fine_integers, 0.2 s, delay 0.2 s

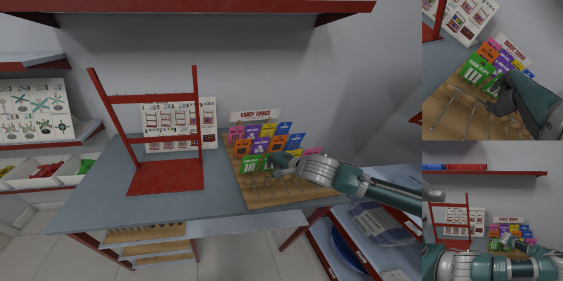R 475 -326 105, 21 0 -98, 98 -1 21, 14, tips 15 26 124, 16 67 125, 6 43 75, -10 40 67, -21 39 59. Base. Camera 137 -19 570, 77 -12 -62, -16 -99 0
47469,-32585,10474,21160,20997,2201,1406,1510,2613,12394,1560,6699,12496,601,4338,7474,-1004,3984,6657,-2138,3892,5919,0,0,0

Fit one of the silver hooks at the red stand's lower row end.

47285,-32299,10268,21159,20995,2207,1425,1523,2590,12397,1545,6719,12494,595,4336,7481,-1010,3992,6677,-2114,3888,5906,7,-7,0
